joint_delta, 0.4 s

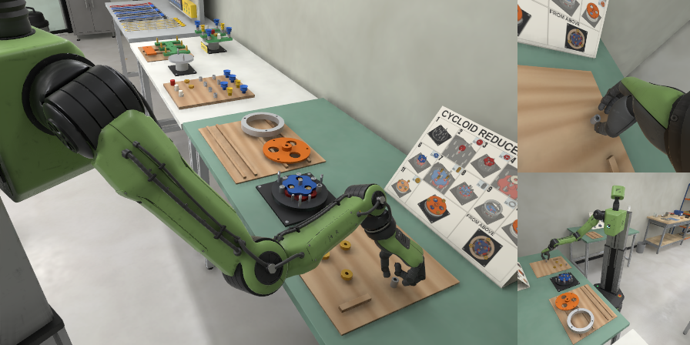R joints 18 35 75 -79 64, 506 -522 885, -1 -1 -100, 32 -95 1, 26, tips 15 26 124, 23 67 125, 7 67 125, -10 40 66. Torso joints 790. Base. Camera -163 -653 1570, 64 52 -56, 64 -77 2

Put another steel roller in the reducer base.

R500492476532497489t500506500i500496500m500496500r500500499 B500500500
